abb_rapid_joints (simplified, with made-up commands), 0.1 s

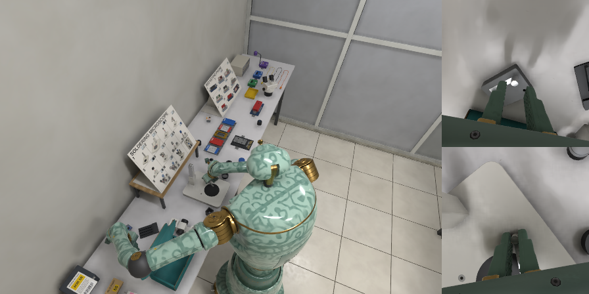R joints 51 7 -67 82 57 -101 -93, 512 4 35, 35 4 -94, 12 -99 0, 10. L joints 64 83 -87 82 121 -83 -122, 339 558 59, -15 -12 -98, 62 -78 0, 26. Torso joints 340. Base. Camera -325 511 1443, 54 -39 -75, -57 -82 1
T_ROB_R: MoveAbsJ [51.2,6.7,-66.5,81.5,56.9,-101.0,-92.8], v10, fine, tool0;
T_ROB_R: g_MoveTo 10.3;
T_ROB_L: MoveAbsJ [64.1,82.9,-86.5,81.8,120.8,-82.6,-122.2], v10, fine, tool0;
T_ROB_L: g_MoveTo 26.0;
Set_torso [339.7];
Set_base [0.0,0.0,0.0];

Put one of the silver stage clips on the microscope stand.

T_ROB_R: MoveAbsJ [51.2,6.7,-66.3,81.4,57.4,-100.9,-93.0], v10, fine, tool0;
T_ROB_R: g_MoveTo 22.4;
T_ROB_L: MoveAbsJ [62.9,82.3,-86.9,81.0,119.9,-80.3,-122.2], v60, fine, tool0;
